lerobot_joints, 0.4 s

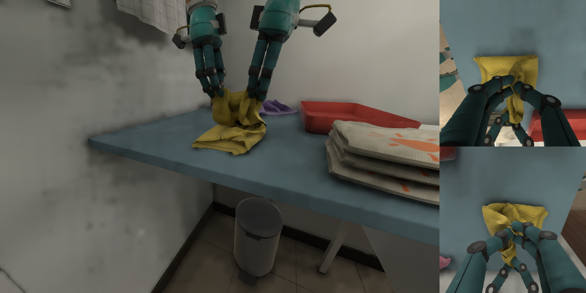R joints 113 36 -70 82 96 -84 -102, 528 46 109, 8 19 -98, -99 12 -6, 0, tips 0 -6 145, 12 6 147, -12 4 146. L joints 141 -18 124 91 -95 -93 132, 544 143 111, 3 -18 -98, 99 -12 6, 0, tips 0 10 146, 12 -6 146, -12 -4 147. Torso joints 432. Base. Head 17 23. Camera 192 27 124, 88 27 -39, 29 -96 0
{"right_j1.pos": 112.7, "right_j2.pos": 35.8, "right_j3.pos": -70.5, "right_j4.pos": 82.1, "right_j5.pos": 95.7, "right_j6.pos": -83.8, "right_j7.pos": -102.4, "right_grip.pos": 0, "right_thumb_x.pos": 0.0, "right_thumb_y.pos": -5.7, "right_thumb_z.pos": 145.4, "right_index_x.pos": 11.5, "right_index_y.pos": 5.7, "right_index_z.pos": 146.5, "right_middle_x.pos": -11.5, "right_middle_y.pos": 3.9, "right_middle_z.pos": 146.3, "left_j1.pos": 140.9, "left_j2.pos": -18.2, "left_j3.pos": 123.8, "left_j4.pos": 90.7, "left_j5.pos": -94.6, "left_j6.pos": -92.7, "left_j7.pos": 132.3, "left_grip.pos": 0, "left_thumb_x.pos": 0.0, "left_thumb_y.pos": 9.7, "left_thumb_z.pos": 146.1, "left_index_x.pos": 11.5, "left_index_y.pos": -5.6, "left_index_z.pos": 146.2, "left_middle_x.pos": -11.5, "left_middle_y.pos": -4.2, "left_middle_z.pos": 147.0, "t1.pos": 432.2, "forward.pos": 0.0, "left.pos": 0.0, "turn_left.pos": 0.0, "pan.pos": 17.1, "tilt.pos": 23.0}

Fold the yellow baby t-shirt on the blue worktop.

{"right_j1.pos": 112.3, "right_j2.pos": 37.1, "right_j3.pos": -71.2, "right_j4.pos": 87.7, "right_j5.pos": 92.6, "right_j6.pos": -82.0, "right_j7.pos": -98.2, "right_grip.pos": 0, "right_thumb_x.pos": 0.0, "right_thumb_y.pos": 23.9, "right_thumb_z.pos": 125.6, "right_index_x.pos": 11.5, "right_index_y.pos": -18.1, "right_index_z.pos": 133.8, "right_middle_x.pos": -11.5, "right_middle_y.pos": -18.7, "right_middle_z.pos": 133.4, "left_j1.pos": 141.8, "left_j2.pos": -20.6, "left_j3.pos": 124.4, "left_j4.pos": 96.6, "left_j5.pos": -91.6, "left_j6.pos": -90.8, "left_j7.pos": 128.7, "left_grip.pos": 0, "left_thumb_x.pos": 0.0, "left_thumb_y.pos": -22.5, "left_thumb_z.pos": 125.5, "left_index_x.pos": 11.5, "left_index_y.pos": 17.5, "left_index_z.pos": 133.2, "left_middle_x.pos": -11.5, "left_middle_y.pos": 20.2, "left_middle_z.pos": 132.6, "t1.pos": 432.2, "forward.pos": 0.1, "left.pos": 0.0, "turn_left.pos": 0.0, "pan.pos": 17.2, "tilt.pos": 22.9}
